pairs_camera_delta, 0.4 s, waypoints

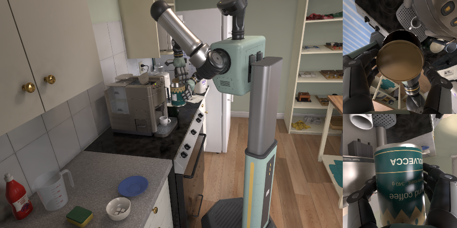R 49 -124 1568, -65 67 -36, 66 26 -71, 92, tips 0 -55 145, 23 53 147, 0 55 146, -23 53 147. L 56 -227 1525, 8 92 39, -36 -34 87, 101, tips 0 60 146, 23 -54 147, 0 -58 146, -23 -54 147. Base. Camera 790, -9 -91 -41

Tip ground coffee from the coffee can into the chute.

R: position x=+0 y=+0 z=+0 grip=-15 thumb thumb_x=+0 thumb_y=+38 thumb_z=-5 index index_x=+0 index_y=-22 index_z=-1 middle middle_x=+0 middle_y=-22 middle_z=-1 ring ring_x=+0 ring_y=-23 ring_z=-1 | L: position x=-16 y=+6 z=+6 rotation rx=-7.2 ry=+1.6 rz=-2.2 grip=-15 thumb thumb_x=+0 thumb_y=-37 thumb_z=-2 index index_x=+0 index_y=+17 index_z=+0 middle middle_x=+0 middle_y=+24 middle_z=+0 ring ring_x=+0 ring_y=+19 ring_z=+0 | base forward=+0 left=+0 turn_left=+0.0
